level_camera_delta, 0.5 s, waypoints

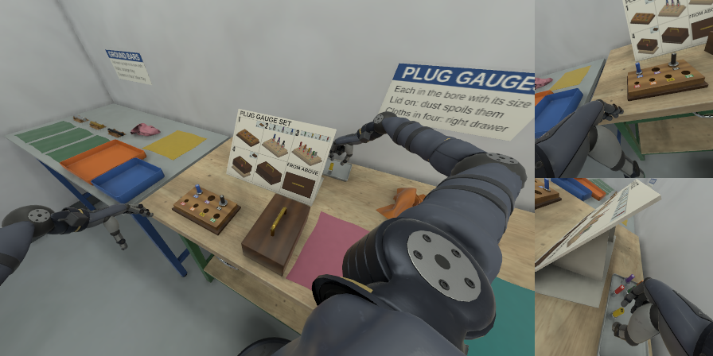R 303 451 627, -4 100 -4, -71 0 70, 17, tips 15 25 124, 15 70 126, 6 43 74, -10 40 66, -22 39 59. L -424 508 325, 33 94 -3, -17 3 -98, 96, tips 15 12 123, 21 -106 124, 4 -106 125, -13 -107 122, -28 -104 102. Base. Head -41 41. Camera 1452, 0 66 75, 100 0 0

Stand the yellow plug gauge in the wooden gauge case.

R495511524501497500501t500500500i500500500m500500500r500500500l500500500 L500500500500500500500 B500500500
